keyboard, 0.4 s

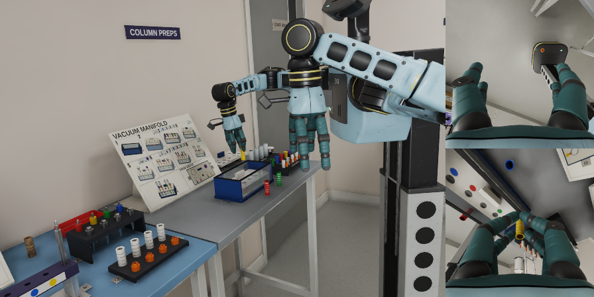R 28 310 1275, 15 99 5, -26 -1 97, 0, tips 19 -7 130, 19 6 130, -19 14 131, -19 -14 131. L 152 185 656, 0 100 0, 4 0 100, 112, tips 19 66 131, 19 -66 131, -19 -66 131, -19 66 131. Base. Camera 451, -2 23 97, 100 9 0

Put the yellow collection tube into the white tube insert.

R> d38 f34 s20 e3
